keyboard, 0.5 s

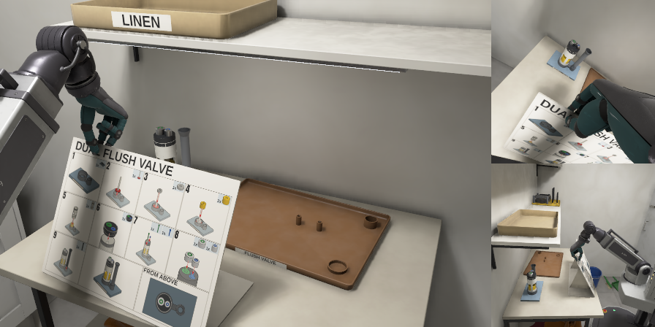R -314 403 895, -17 96 -24, 57 29 77, 0, tips 14 40 121, 22 53 121, 4 54 123, -8 29 64, -17 31 57. Base. Camera 661, -1 44 90, 100 1 0

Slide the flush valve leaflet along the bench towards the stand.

> d1 z5 thumb -5 -21 7 index 1 9 3 middle -1 19 8 ring 0 -1 2
